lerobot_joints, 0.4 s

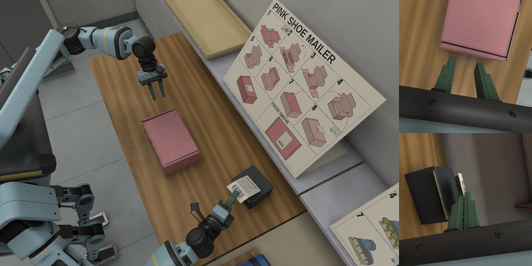R joints 55 54 -21 85 109 -24 -139, 677 -399 951, 88 45 -13, 13 2 99, 0. L joints 125 31 -92 77 113 -75 -46, 600 115 985, 0 -42 -91, -100 -1 1, 30. Torso joints 393. Base. Camera 405 -672 1905, 24 49 -84, 90 -45 0
{"right_j1.pos": 55.2, "right_j2.pos": 53.6, "right_j3.pos": -21.0, "right_j4.pos": 85.5, "right_j5.pos": 108.9, "right_j6.pos": -23.5, "right_j7.pos": -139.2, "right_grip.pos": 0, "left_j1.pos": 124.6, "left_j2.pos": 31.4, "left_j3.pos": -92.1, "left_j4.pos": 77.0, "left_j5.pos": 112.9, "left_j6.pos": -75.1, "left_j7.pos": -45.7, "left_grip.pos": 28, "t1.pos": 393.0, "forward.pos": 0.0, "left.pos": 0.0, "turn_left.pos": 0.0}

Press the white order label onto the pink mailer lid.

{"right_j1.pos": 55.2, "right_j2.pos": 54.2, "right_j3.pos": -20.8, "right_j4.pos": 86.0, "right_j5.pos": 108.9, "right_j6.pos": -23.6, "right_j7.pos": -138.5, "right_grip.pos": 0, "left_j1.pos": 124.6, "left_j2.pos": 31.4, "left_j3.pos": -92.1, "left_j4.pos": 77.0, "left_j5.pos": 112.9, "left_j6.pos": -75.1, "left_j7.pos": -45.6, "left_grip.pos": 28, "t1.pos": 393.0, "forward.pos": 0.2, "left.pos": 0.1, "turn_left.pos": 0.0}
